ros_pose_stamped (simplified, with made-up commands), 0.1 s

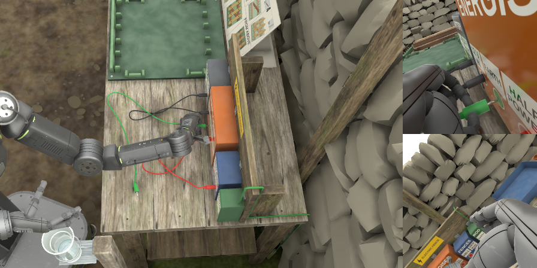R 401 21 452, 21 97 -14, 94 -23 -23, 81, tips 13 -10 103, 18 89 104, 3 90 105, -11 90 102, -24 88 86. L 581 529 54, 29 36 -89, 43 -88 -21, 3, tips 15 -28 91, 16 -48 92, 6 -38 52, -9 -37 46, -19 -36 42. Base. Camera 772 -194 1436, -11 45 -89, 94 35 6
right_pose: {position: {x: 0.4012, y: 0.0214, z: 0.4521}, orientation: {x: -0.638, y: -0.402, z: -0.458, w: 0.471}}
right_gripper: {position: 0.0806}
right_thumb: {thumb_x: 0.0125, thumb_y: -0.0103, thumb_z: 0.1033}
right_index: {index_x: 0.0178, index_y: 0.0890, index_z: 0.1043}
right_middle: {middle_x: 0.0033, middle_y: 0.0896, middle_z: 0.1053}
right_ring: {ring_x: -0.0106, ring_y: 0.0899, ring_z: 0.1022}
right_little: {little_x: -0.0236, little_y: 0.0878, little_z: 0.0858}
left_pose: {position: {x: 0.5813, y: 0.5289, z: 0.0545}, orientation: {x: -0.951, y: -0.198, z: -0.183, w: 0.150}}
left_gripper: {position: 0.0026}
left_thumb: {thumb_x: 0.0146, thumb_y: -0.0278, thumb_z: 0.0906}
left_index: {index_x: 0.0155, index_y: -0.0480, index_z: 0.0924}
left_middle: {middle_x: 0.0057, middle_y: -0.0381, middle_z: 0.0521}
left_ring: {ring_x: -0.0085, ring_y: -0.0368, ring_z: 0.0459}
left_little: {little_x: -0.0186, little_y: -0.0357, little_z: 0.0416}
base: {forward: 0.0000, left: 0.0000, turn_left: 0.000}

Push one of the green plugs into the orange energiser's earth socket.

right_pose: {position: {x: 0.4010, y: 0.0215, z: 0.4521}, orientation: {x: -0.638, y: -0.402, z: -0.458, w: 0.471}}
left_pose: {position: {x: 0.5847, y: 0.5305, z: 0.0546}, orientation: {x: -0.951, y: -0.198, z: -0.184, w: 0.150}}
left_gripper: {position: 0.0000}
left_thumb: {thumb_x: 0.0166, thumb_y: -0.0426, thumb_z: 0.0830}
left_index: {index_x: 0.0182, index_y: -0.0336, index_z: 0.0833}
left_middle: {middle_x: 0.0057, middle_y: -0.0381, middle_z: 0.0514}
left_ring: {ring_x: -0.0085, ring_y: -0.0367, ring_z: 0.0459}
left_little: {little_x: -0.0182, little_y: -0.0357, little_z: 0.0416}
base: {forward: 0.0001, left: 0.0000, turn_left: 0.000}
